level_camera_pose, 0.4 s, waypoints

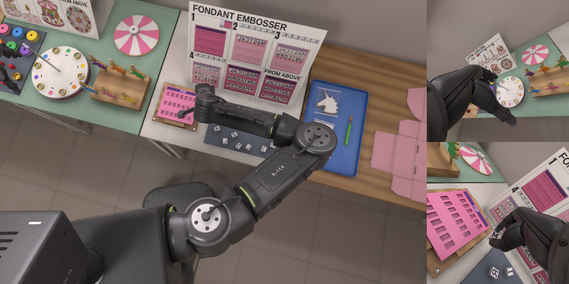R -52 830 318, 0 100 -1, -11 1 99, 7, tips 13 26 104, 13 54 105, 6 38 53, -8 35 47, -18 35 42. L -499 559 291, 0 100 0, 17 0 -99, 81, tips 13 10 103, 18 -89 104, 3 -90 105, -11 -90 102, -24 -88 86. Base. Camera 909, -1 98 20, 100 1 0
R487707330500600499489501599007t500500500i500500500m500500500r500500500l500500500 L375640323500600500517500401081t500500500i500500500m500500500r500500500l500500500 B500500500

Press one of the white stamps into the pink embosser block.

R479713335500600500525500597000t501513496i502488496r500499501
